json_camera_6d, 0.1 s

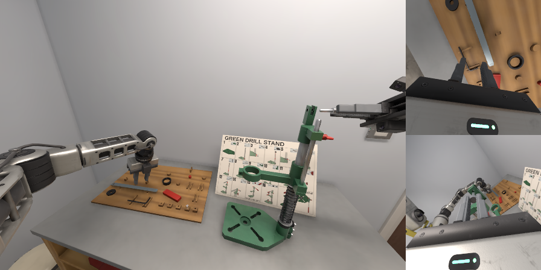R 342 -60 337, -95 -9 29, 27 18 95, 15. L -275 199 604, -28 86 42, 72 -10 69, 34. Base. Head 22 20. Camera 511, 0 -94 -34
{"right": {"position": [0.342, -0.060, 0.337], "rotation": [0.137, -0.979, 0.149, 0.270, 0.181, 0.946], "gripper": 0.015}, "left": {"position": [-0.275, 0.199, 0.604], "rotation": [-0.638, -0.496, 0.589, 0.717, -0.103, 0.690], "gripper": 0.034}, "base": [0.000, 0.000, 0.000], "head": [0.391, 0.351]}

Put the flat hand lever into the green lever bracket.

{"right": {"position": [0.342, -0.060, 0.337], "rotation": [0.137, -0.979, 0.149, 0.270, 0.181, 0.946], "gripper": 0.000}, "left": {"position": [-0.302, 0.203, 0.627], "rotation": [-0.731, -0.505, 0.459, 0.601, -0.159, 0.783], "gripper": 0.034}, "base": [0.000, 0.000, 0.000], "head": [0.391, 0.351]}
